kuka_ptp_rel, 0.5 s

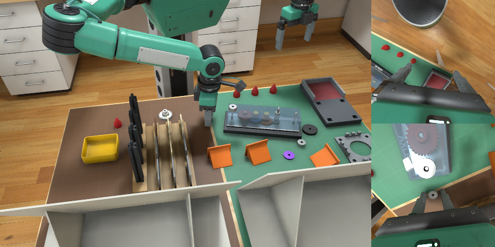R joints 100 36 -114 112 -89 70 18, 521 -142 16, 0 0 -100, 82 -57 0, 38. L joints 91 54 -80 126 97 -98 73, 451 218 153, 0 0 -100, 0 100 0, 110. Torso joints 520. Camera 1158 -494 673, -67 29 -68, 43 90 -5

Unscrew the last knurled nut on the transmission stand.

R: PTP_REL {A1 4.28, A2 0.75, A3 1.90, A4 0.80, A5 4.67, A6 3.07, A7 0.88}
L: PTP_REL {A1 0.05, A2 -0.02, A3 0.03, A4 -0.04, A5 0.07, A6 -0.05, A7 -0.01}
